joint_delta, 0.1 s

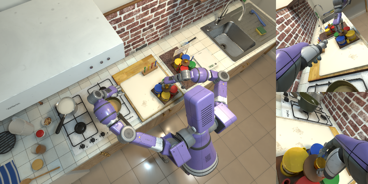R joints 106 53 -73 119 79 -66 19, 473 -93 142, 0 0 -100, 67 74 0, 26, tips 11 25 124, 25 66 125, 6 67 125, -10 42 56. L joints 147 47 -119 46 -30 91 109, 558 333 299, 0 -10 -100, -31 95 -9, 0, tips 65 -95 80, 23 -80 105, 5 -84 111, -13 -79 106. Torso joints 443. Base. Camera 96 435 1411, 33 -21 -92, -53 -85 1

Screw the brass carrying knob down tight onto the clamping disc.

R503500498520457482584485t508526492i497488496m500489496r500501500 L501500500501500499501500t500500500i500499500m500499500r500500500 B500500500
